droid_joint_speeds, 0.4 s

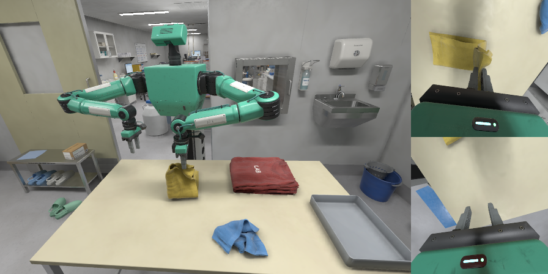R joints 79 43 -96 133 -106 85 -1, 384 -137 201, 0 1 -100, 100 4 0, 41. L joints 83 48 -100 123 76 -80 3, 458 186 188, 1 1 -100, 96 27 2, 8. Torso joints 747. Base. Camera 1143 513 679, -87 -27 -42, -28 96 -4

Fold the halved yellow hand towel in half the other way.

[0.00, 0.00, 0.00, 0.00, 0.00, 0.00, 0.00, 0.63, -0.10, -0.03, -0.07, 0.16, -0.23, 0.02, 0.20, 0.95, 0.000, 0.000, 0.000, 0.000]
